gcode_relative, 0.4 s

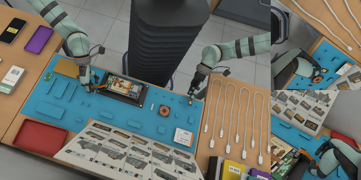R 357 -340 32, 14 39 -91, 93 -36 -1, 8, tips 15 25 90, 15 54 92, 5 36 63. L 431 64 41, 86 -51 -6, 9 4 99, 0, tips 14 -35 104, 15 -44 105, 5 -38 52. Base. Camera 647 -244 724, -36 10 -93, 7 99 8

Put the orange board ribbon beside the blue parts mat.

T1 G91 G1 X0.0 Y2.2 Z-3.1 A0.4 B-0.6 C-0.5 S7.9
